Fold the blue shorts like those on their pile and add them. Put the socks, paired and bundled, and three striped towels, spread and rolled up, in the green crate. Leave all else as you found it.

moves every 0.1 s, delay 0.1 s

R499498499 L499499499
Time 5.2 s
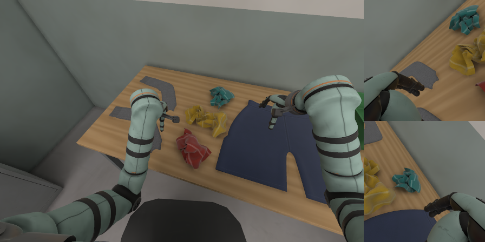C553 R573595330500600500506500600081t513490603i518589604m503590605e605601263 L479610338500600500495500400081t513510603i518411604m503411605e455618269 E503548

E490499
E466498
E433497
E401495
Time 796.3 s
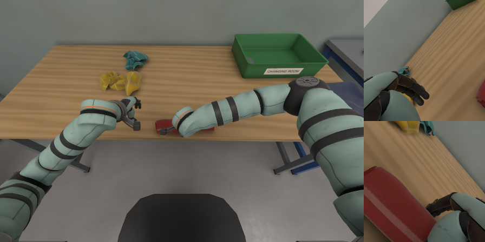C557 R498630330500600500494500600079t512494605i518585606m503585606e570560307 L455607330501598517491518402044t513489604i518432605m503432606e396601265 E500548

Rt500508500i500492500m500493500
Rt500511500i500489500m500489500
Rt500510500i500490500m500489500
Rt500510500i500490500m500489500
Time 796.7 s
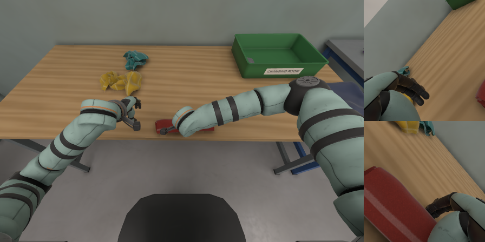C557 R498630331500600500494500600061t513503605i517576606m503577606e570560307 L455607330501598517491518402044t513489604i518432605m503432606e396601265 E500548

Rt500510500i500490500m500488500
Rt500510500i500490500m500488500
Rt500509500i500489500m500487500
Rt500510500i500487500m500487500
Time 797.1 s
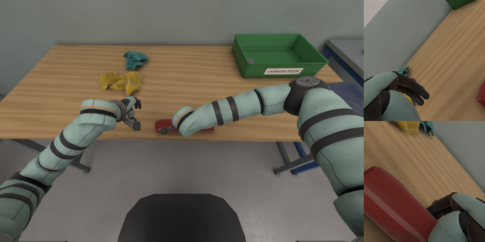C557 R498630331500600500494500600041t513512605i517565606m503565606e570560307 L455607330501598517491518402044t513489604i518432605m503432606e396601265 E500548

Rt500510500i500487500m500488500
Rt500512499i500493499m500494499
Rt500503499i500496499
Rt501507498i500493498m500496499
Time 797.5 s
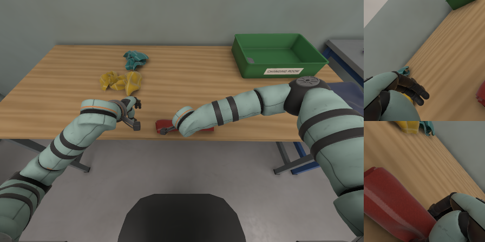C557 R498630331500600500494500600015t513524605i517552606m503551605e570560307 L455607330501598517491518402044t513489604i518432605m503432606e396601265 E500548

Rt501507498i500492498m500495499
hold
hold
Rt500507498
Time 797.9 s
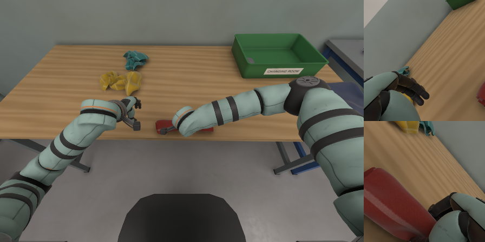C557 R498630331500600500494500600010t513525604i518547605m503548605e570560307 L455607330501598518491518402044t513489604i518432605m503432606e396602265 E500548

Rt500507498i500496499
Rt500507498m500497499
hold
hold
hold
hold
hold
hold
Rt500507498
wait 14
R501496499
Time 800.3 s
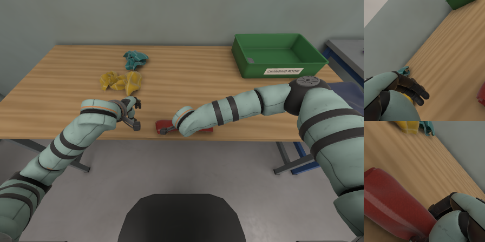C557 R498629331500600500494500600009t514526604i518547605m503548605e570560307 L455607330501598517491518402044t513489604i518432605m503432606e396601265 E500548

R501492499
R501488499i499496499
R501485499
R501485500
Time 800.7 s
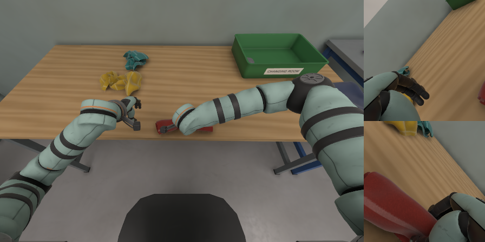C557 R498626331500600500494500600007t513527604i518546605m503546604e571558307 L455607330501598517491518402044t513489604i518432605m503432606e396601265 E500548

R502485500
R502484500500498500500
R503484501500497500500
R505485501500497500500
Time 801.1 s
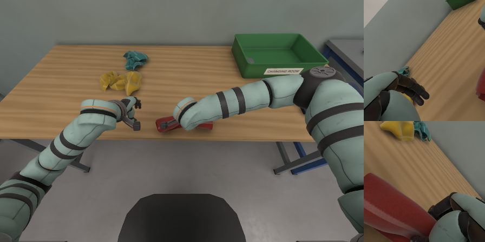C557 R499621331500600500493500600007t513527604i517546605m503546604e573554308 L455607330501598518491518402044t513489604i518432605m503432606e396601265 E500548

R506486502500496500500
R507487503500496500500
R509487503500496500500
R510488503500496500500
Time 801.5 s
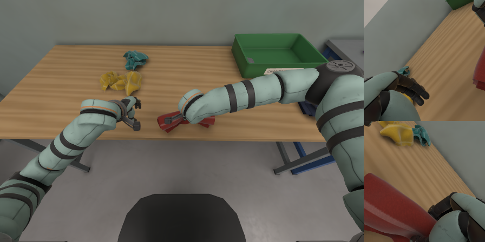C557 R501615332500600500487500599007t513527604i517546605m503546604e577551307 L455607330501598518491518402044t513489604i518432605m503432606e396601265 E500548

R510489503500497500500
R510489504500497500500
R509490504500497500500
R508492503500497500500
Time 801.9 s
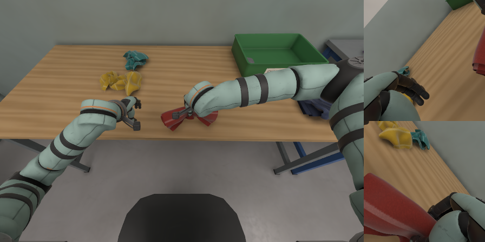C557 R506610335500600500481500598007t513527604i517546605m503546604e582547305 L455607330501598518491518402044t513489604i518432605m503432606e396601265 E500548

R506494501
R503497500
hold
hold
hold
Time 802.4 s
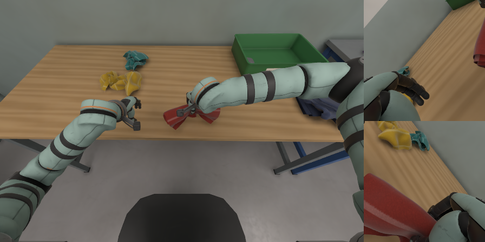C557 R508609336500600500479500598007t513527604i517546605m503546604e585546304 L455607330501598517491518402044t513489604i518432605m503432606e396601265 E500548

R501498499
hold
R504496500500498500500
R509492501501496500500
R516486503502494501500
R523482504502491501500
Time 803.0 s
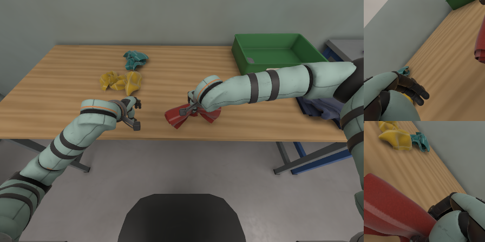C557 R510607336500600501476499597006t513527604i517546605m503546604e588545303 L455607330501598517491518402044t513489604i518432605m503432606e396601265 E500548

R527481505502489501500e530486482
R527480506502489501500
R527480507502489501500
R527481507502489501500
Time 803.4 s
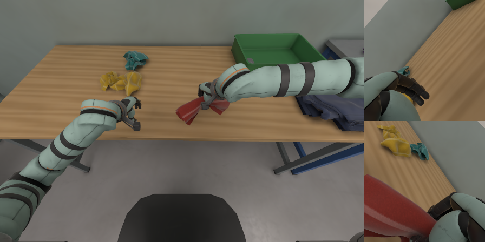C557 R520600339498600504462496592006t513527604i517546605m503546604e600540296 L455607330501598518491518402044t513489604i518432605m503432606e395602265 E500548

R527481508502489501500
R527482508502488501500
R527483508501488500500
R528483509501488500500
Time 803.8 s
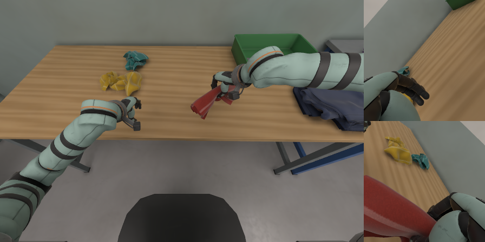C557 R531593342496600506448493585006t513527604i517546605m503546604e611536286 L455607330501598517491518402044t513489604i518432605m503432606e395602265 E500548

R528483510501488501500
R527483510501487501500
R524485508501489501500
R518489506501492500500
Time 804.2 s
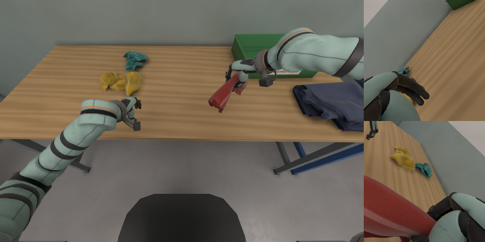C557 R544585348493600507432491572006t513527604i517546605m503546604e617533279 L455607330501598518491518402044t513489604i518432605m503432606e395602265 E500548

R510493503501495500500
R504496501
hold
hold
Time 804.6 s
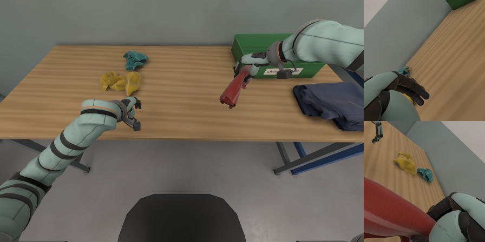C557 R550582350492599507426489567006t513527604i517546605m503546604e618533276 L455607330501598517491518402044t513489604i518432605m503432606e395602265 E500548

R499499498
hold
hold
hold
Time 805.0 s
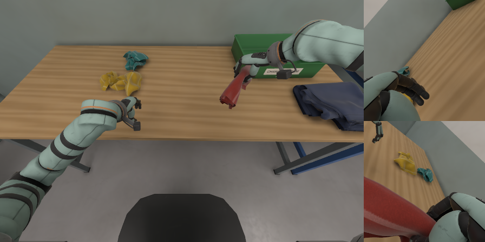C557 R550582350492599507426489567006t513527604i517546605m503546604e618533276 L455607330501598517491518402044t513489604i518432605m503432606e395602265 E500548

B500499501
B500494505
B500486510
R502499499 B500478515
B500470521
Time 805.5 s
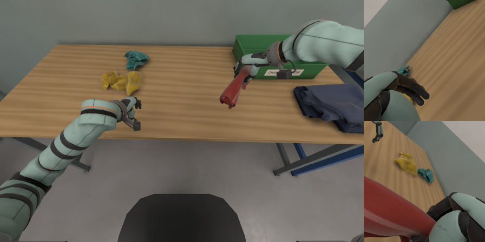C557 R550582350492599507426490567006t513527604i517546605m503546604e620533276 L455607330502598517491518402044t513489604i518432605m503432606e397602265 E500548

B500464526
B500457531
B500451535
B500446539
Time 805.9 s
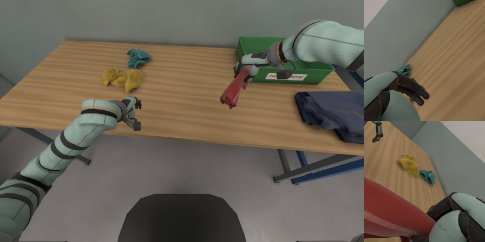C557 R550582350492599507426489567006t513527604i517546605m503546604e619533277 L455607330501598518491518402044t513489604i518432605m503432606e396602265 E500548

B501441542
B501437545
B501434548
Rt500506499 B501432549
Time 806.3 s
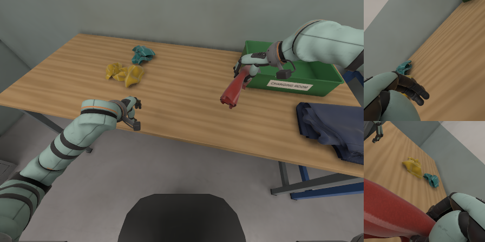C557 R550582350492599507426489567006t514527604i517546605m503546604e619533277 L455607331501598518491518402044t513489604i518432605m503432606e396602265 E500548

B502430550
Ri500496499m500498500 B502430550
B501430550
Rt500505499i500497499 B501432549
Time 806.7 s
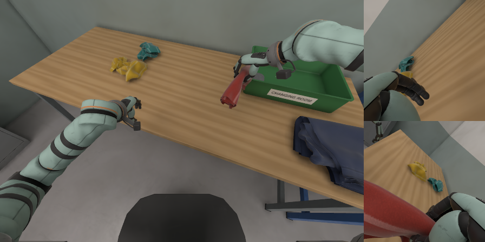C557 R550582350492599507426489567006t514528604i517546605m503546605e618533277 L455607331501598518491518402044t513489604i518432605m503432606e395602265 E500548

Rt499504499 B502434548
Rt499503500 B501437546
Ri500498500 B501441542
Rt499502500i500499500m500499500 B501446539
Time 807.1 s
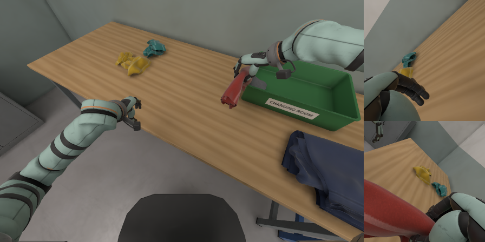C557 R549582350492599507426489567006t514527604i517545605m503546605e618533277 L455607331501598518491518402044t513489604i518432605m503432606e395602265 E500548

Ri500498500 B500450536
Rt499503499m500498500 B500456531
B500463526
B500470522
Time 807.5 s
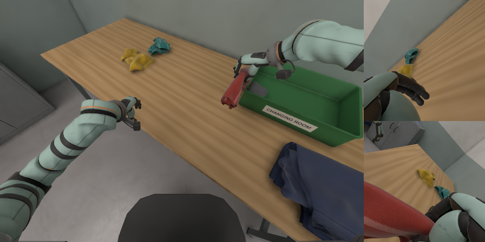C557 R549582350492599507426489567007t513526605i517546606m503546605e618533277 L455607330501598518491518402044t513489604i518432605m503432606e394602265 E500548

B500478517
B500485511
hold
hold
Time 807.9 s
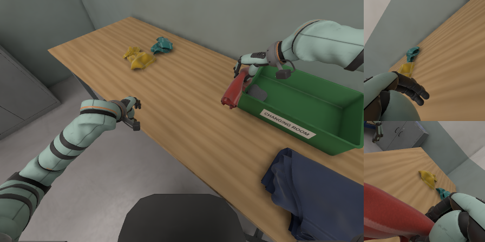C557 R549582350492599507426489567007t513526605i517545606m503545605e617533277 L454607330501598517491517402044t513489604i518432605m503432606e394601265 E500548

hold
hold
hold
hold
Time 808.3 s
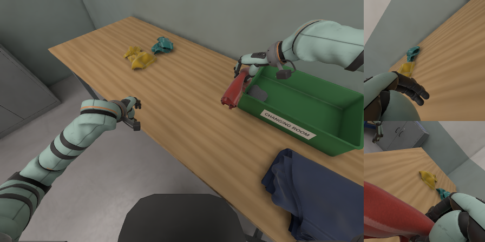C557 R550582350492599507426489567007t513526605i517545606m503545605e619533277 L455607330501598518491518402044t513489604i518432605m503432606e396602265 E500548

hold
hold
hold
hold
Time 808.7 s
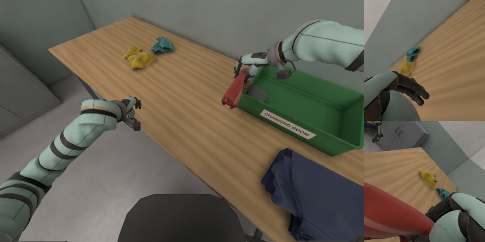C557 R550582350492599507426489567007t513526605i517545606m503545605e618533276 L455607330501598517491518402044t513489604i518432605m503432606e395602265 E500548

hold
hold
R507498499t500507498i500496499m500498499
R515497499t500509498i500495498m500497499
R523497499
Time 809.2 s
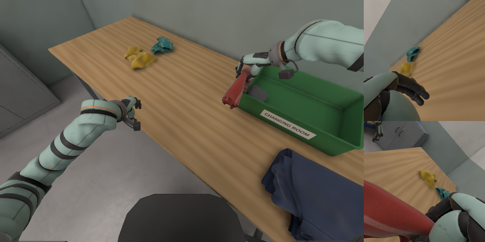C557 R552582350492599507426489567006t513527605i517545606m503545605e619533276 L455607330501598517491518402044t513489604i518432605m503432606e395602265 E500548

R529497499i500495498
R531497499500499500500
R531498499t500509497
R531498499
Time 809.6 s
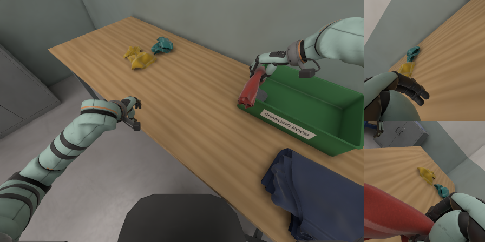C557 R564581350491599507426489566005t514527605i518545605m503545606e622534270 L455607330501598518491518402044t513489604i518432605m503432606e395602265 E500548

R531498499m501497498
R530498498
R530498498500499499500
R531498498m500497499
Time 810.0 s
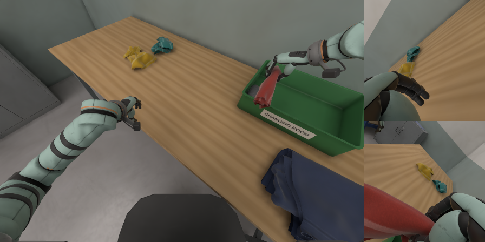C557 R578581350491599507426489566005t514527605i518545605m504544605e625534265 L455607330501598517491518402044t513489604i518432605m503432606e395602265 E500548

R531498498
R531498498500500500500
R530498498
R530498498e500498499
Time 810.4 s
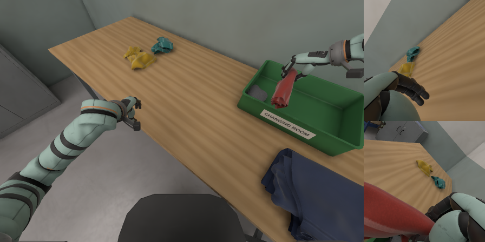C557 R592581349491599507425489565005t514527605i518545605m503544605e627535261 L455607330501598517491518402044t513489604i518432605m503432606e395602265 E500548

R530499498500499499500
R530499498
R530500497
R530500497
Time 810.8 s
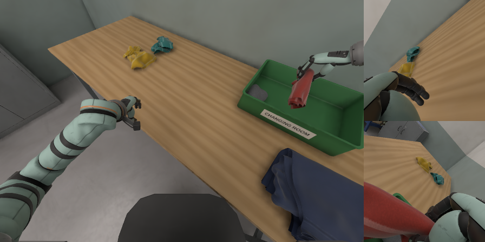C557 R606581348492599507424489564005t514527605i518545605m503544605e627534260 L455607330501598518491518402044t513489604i518432605m503432606e395601265 E500548

R530502497
R530503497500499500500e500511505
R529503496e500516507 Le500501500
R529504496e499517508
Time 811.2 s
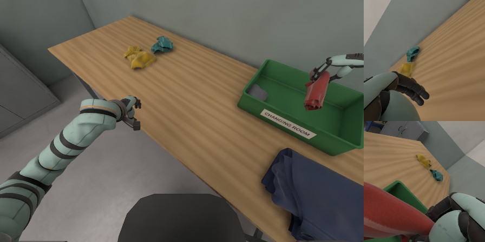C557 R620583347491599507424489564005t514527605i518545605m503544605e627537261 L455606330501598518491518402044t513489604i518432605m503432606e395601265 E500548

R530505497e497518511
R529506496500500499500e496518515
R528505496e493517515
R522504497e493513517
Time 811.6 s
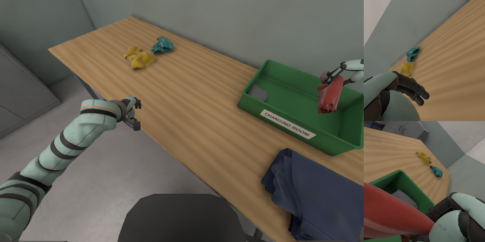C557 R633586346491599507423489563005t514527605i518545605m503544605e626545265 L455607330501598518491518402044t513489604i518432605m503432606e395602265 E500548

R514503498e493510514
R506500498
hold
hold
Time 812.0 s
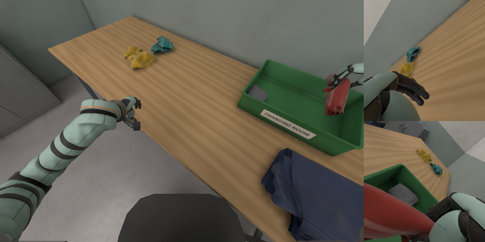C557 R639588346491599507424489563005t514527605i518545605m503544605e624549269 L455607330501598517491517402044t513489604i518432605m503432606e395602265 E500548

hold
hold
hold
R498497500
hold
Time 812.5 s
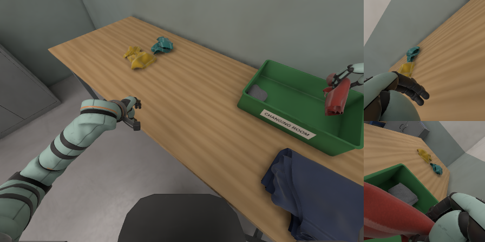C557 R639588346492599507424489564005t514527605i518545605m503544605e624549269 L455607330501598517491518402044t513489604i518432605m503432606e395602265 E500548

hold
R498498498
hold
hold
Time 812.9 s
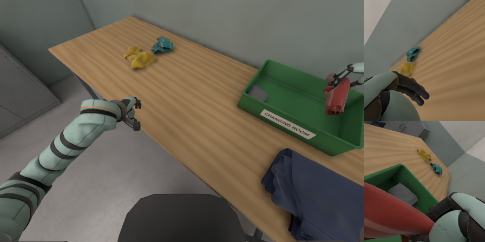C557 R639587346492599507424489564005t514527605i518545605m503544605e624549269 L455607330501598517491518402044t513489604i518432605m503432606e395602265 E500548

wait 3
E497499
E480496
E450490
E416484
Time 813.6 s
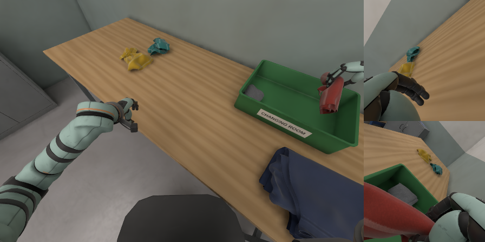C556 R634588352491599506421489560005t514527605i518545605m503544605e622549274 L450607328500598518495518402044t513489604i518432605m503432606e394602260 E497548

E391479
E382477
E390479
E416484
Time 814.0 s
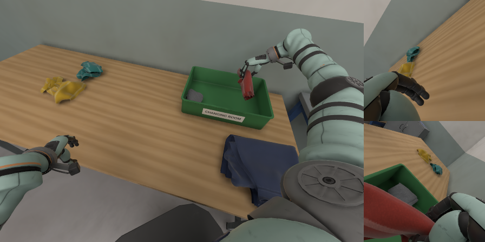C550 R568589398490599502403489520005t514527605i518545605m503544605e592551323 L413609296493598516539518409044t513489604i518432605m503432606e392604210 E471542

hold
hold
hold
hold
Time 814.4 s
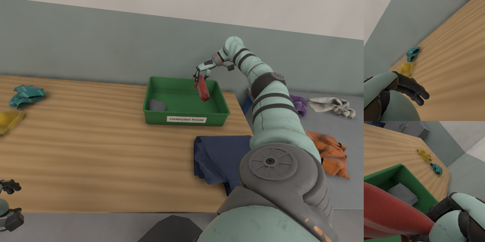C546 R529591408489599500401489497005t514527605i518545605m503544605e569552341 L401610275489598514558518420044t513489604i518432605m503432606e399605187 E458540

hold
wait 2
R497501498
R495505498
R494510498500499499500e493510502
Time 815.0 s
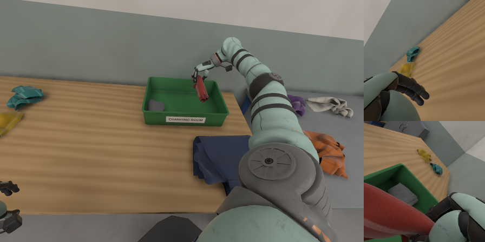C546 R528592409489599500401489497005t514527605i518545605m503544605e568552341 L401610275489598514558518421044t513489604i518432605m503432606e399605186 E458540

R493513498e492514502
R494515498500500499500e493514501
R495515498e493513501
R496515498501500499500e494513501
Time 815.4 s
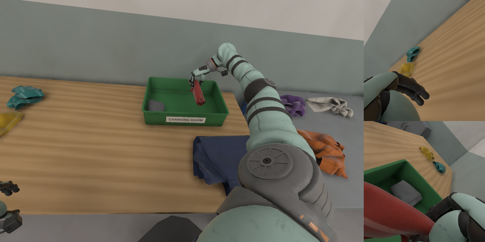C546 R525598408491600499401491496005t514527605i518545605m503544605e567557341 L401610275489598514558518421044t513489604i518432605m503432606e399605186 E458540

R497515498
R498515498500500499500
R499515498500500499500
R500515498
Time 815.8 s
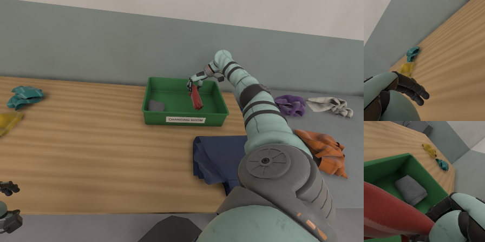C546 R524606409492600499400492496005t514527605i518545605m503544605e565562341 L401610275489598514558518421044t513489604i518432605m503432606e399605186 E458540

R500515498501500498500
R503514499
R506514499500500498500
R508513498500500498500
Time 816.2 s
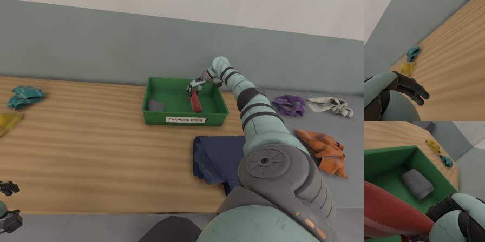C546 R525614409494600500400494496005t514527605i518545605m503544605e563565341 L401610275489598514558518421044t513489604i518432605m503432606e399605186 E458540

R509512498
R511512498500500498500
R511511498
R512510499500500498500
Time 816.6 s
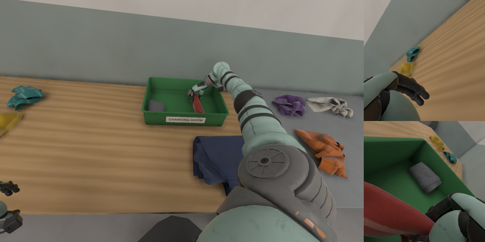C546 R529620409496600499400496496005t514527605i518545605m503544605e562568341 L401610275489598514558518421044t513489604i518432605m503432606e399605186 E458540

R513509499501500498500
R513509498501500498500
R513509499500500498500
R513508498500500497500
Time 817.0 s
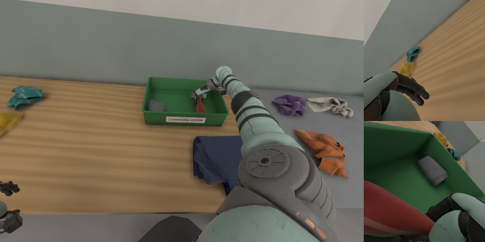C546 R536626409499600500400499496005t514527605i518544605m503544605e560569341 L401610275489598514558518421044t513489604i518432605m503432606e399605186 E458540

R511508497500500494500
R511508498501500491500
R509507499501500488500
R503504499501500486500
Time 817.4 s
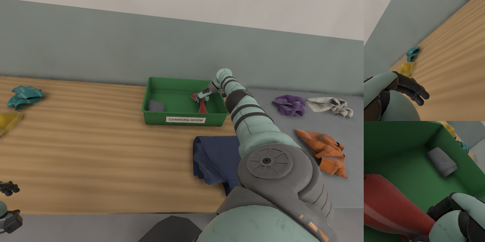C546 R541630409509600500400509496005t514527605i518544605m503544605e555569343 L401610275489598514558518421044t513489604i518432605m503432606e399605186 E458540

R496502498501500485500
R494501497501500487500
R494499497500500491500
R496499498500500496500
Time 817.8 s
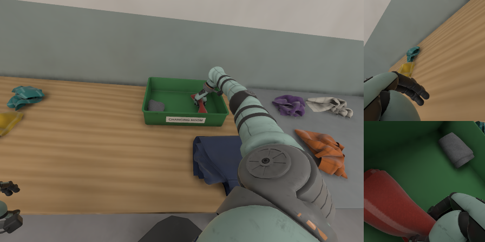C546 R540632409529596501404529496005t514526605i518544605m503544605e558569342 L401610275489598514558518421044t513489604i518432605m503432606e399605187 E458540

hold
hold
hold
R500498498500500502500t499506499i500499500m500501500
R500498498500500504500t499491502i500515503m500517503
